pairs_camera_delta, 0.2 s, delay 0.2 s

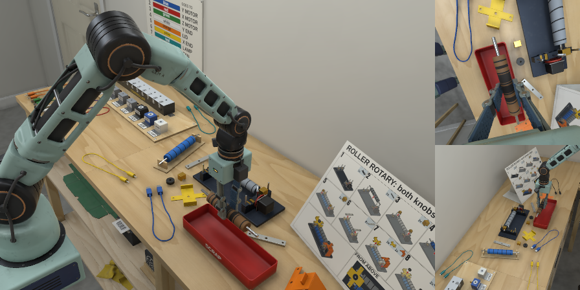R 28 171 1136, -2 82 57, 77 -35 54, 28. Base. Camera 888, 2 -83 -56

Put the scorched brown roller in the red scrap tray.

position x=-3 y=+45 z=-21 rotation rx=-0.3 ry=-0.1 rz=+0.2 grip=-28 | base forward=+0 left=+0 turn_left=+0.0
